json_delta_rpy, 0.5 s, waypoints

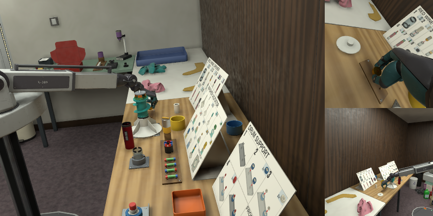R 471 670 814, 0 1 -100, 63 78 0, 23, tips 15 29 122, 24 66 123, 6 67 123, -8 28 67, -17 30 58. Base. Camera 1253 -1065 1555, -35 86 -37, 94 33 -10

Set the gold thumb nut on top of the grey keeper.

{"arm": {"position": {"x": 41.9, "y": -64.0, "z": 101.3}, "rotation": {"roll": -0.1, "pitch": -0.1, "yaw": 12.3}, "grip": 0.08, "thumb": {"thumb_x": 1.6, "thumb_y": 12.0, "thumb_z": -3.1}, "index": {"index_x": -1.2, "index_y": -7.6, "index_z": -1.4}, "middle": {"middle_x": -0.1, "middle_y": -5.0, "middle_z": -1.8}, "ring": {"ring_x": -0.1, "ring_y": 0.1, "ring_z": -1.9}, "little": {"little_x": 0.4, "little_y": 0.2, "little_z": 0.3}}}
